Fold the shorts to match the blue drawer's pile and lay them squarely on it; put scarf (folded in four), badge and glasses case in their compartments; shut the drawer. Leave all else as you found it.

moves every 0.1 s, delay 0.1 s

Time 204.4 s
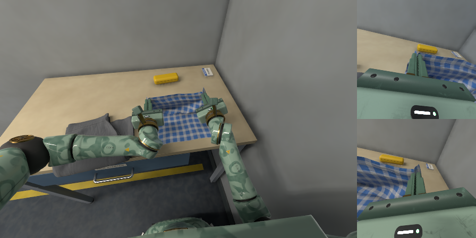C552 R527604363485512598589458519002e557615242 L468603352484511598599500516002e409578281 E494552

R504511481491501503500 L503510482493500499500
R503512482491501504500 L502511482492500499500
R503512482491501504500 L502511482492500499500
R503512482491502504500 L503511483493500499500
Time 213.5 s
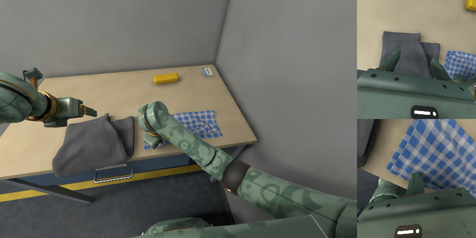C552 R483627320497598520558485580000e543601277 L418589321492585551599500516080e369559247 E494552

R517499503e517500505
R517500503
R517500503
R516499503
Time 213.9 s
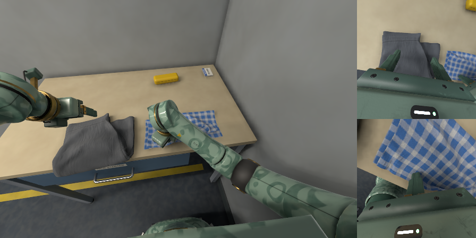C552 R490627321497598520558485580000e550602278 L418590322492585551599500516080e369559247 E494552

R516500504
R516500504
R516500504
R516499504
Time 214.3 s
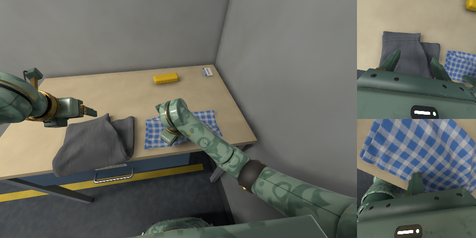C552 R497627323497598520558485580000e555603278 L418590322492585551599500516080e369559247 E494552

R516499504e515500502
R517500504
R516500504
R517499504
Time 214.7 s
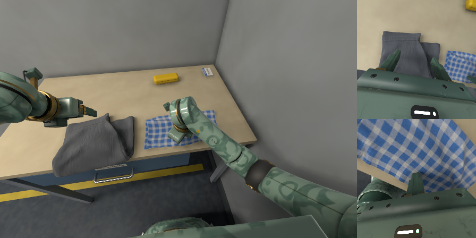C552 R504627325497598520558486580000e561603278 L418589321492585551599500516080e369559247 E494552

R516499504
R515500504
R512500503
R508500502
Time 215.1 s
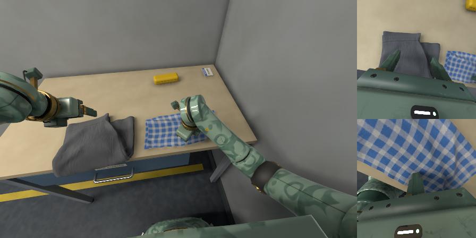C552 R510627327497598520558486580000e565603278 L418589321492585551599500516080e369559247 E494552

hold
R501499500
hold
hold
R503500501
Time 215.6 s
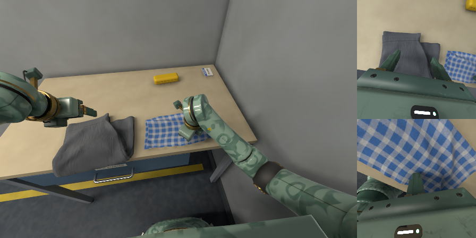C552 R511626327497598520558485580000e566603278 L418589321492585551599500516080e369559247 E494552

R507500503
R511499505
R514499506e510498501
R515500507e511498501
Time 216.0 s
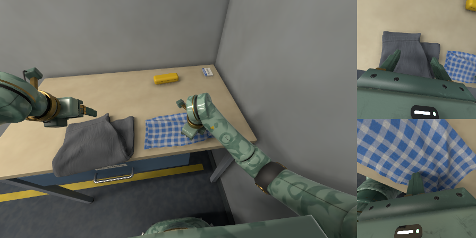C552 R515627329497598520558486580000e569603277 L418589321492585551599500516080e369559247 E494552

R515499507
R515499506
R515499505500499500500
R515500504
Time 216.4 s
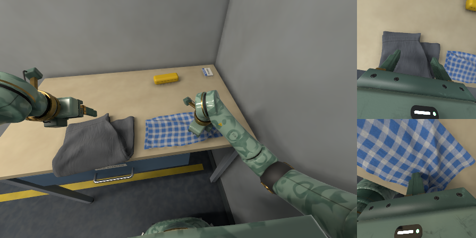C552 R521626332497598520558486581000e572603277 L418589321492585551599500516080e369559247 E494552

R516500504
R516500503
R516500501
R516500500
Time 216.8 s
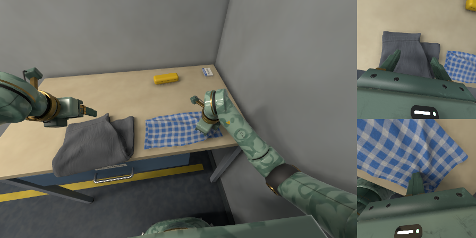C552 R528627333497598520557486581000e576603275 L418589321492585551599500516080e369559247 E494552

R516500500e513498496
R516500499
R516499498
R516499497
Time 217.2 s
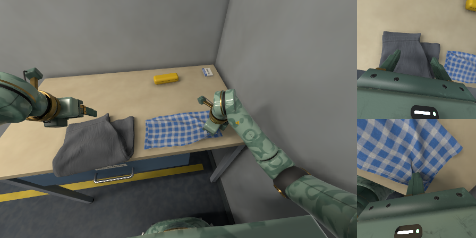C552 R535627333497598520557486581000e581603273 L418590322492585551599500516080e369559247 E494552

R515500496
R500500500
hold
hold
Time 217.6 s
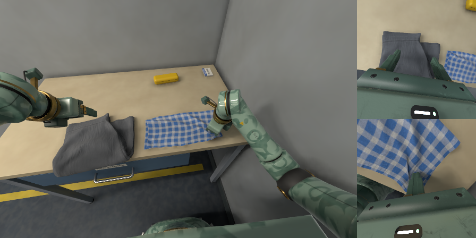C552 R536627333497598520557486581000e582603273 L418590322492585551599500516080e369559247 E494552

R500499499
hold
hold
hold
R500498500500504501500
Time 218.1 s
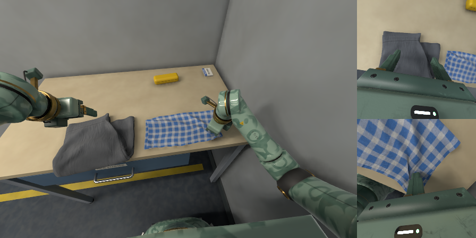C552 R536627333497598520557486581000e583603273 L418590322492585551599500516080e369559247 E494552

R499495500500508502500
R496493500500512503500
R494491501500514503510
R492489503500513502507
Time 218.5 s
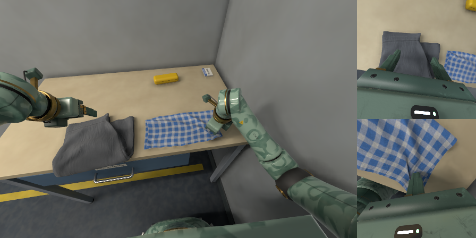C552 R535625333496598520568488572000e580603274 L418590322492585551599500516080e369559247 E494552

R490489505500509502507
R487488507500505501500
R485487509500502500508
R484487511
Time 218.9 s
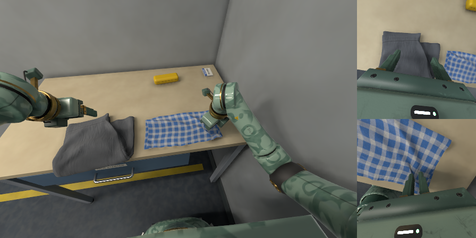C552 R530620336497598520576489564020e576600280 L418590322492585551599500516080e369559247 E494552

R483487512499499500509
R484487513499496500500
R486487515498493499508
R486488515498492499500e490482521
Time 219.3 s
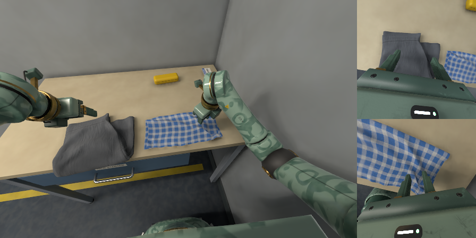C552 R524614341497598519574490567037e571594288 L418590322492585551599500516080e369559247 E494552

R486488515498493499505
R489490512499494499500
R492492509499495499500
R496496505
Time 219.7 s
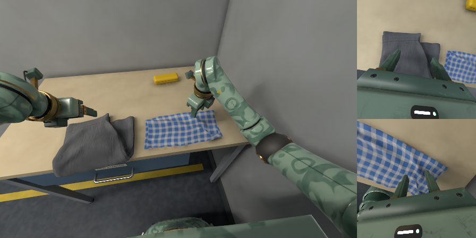C552 R518610347497599515567490574042e567588295 L418590322492585551599500516080e369559247 E494552

hold
hold
hold
B500504500
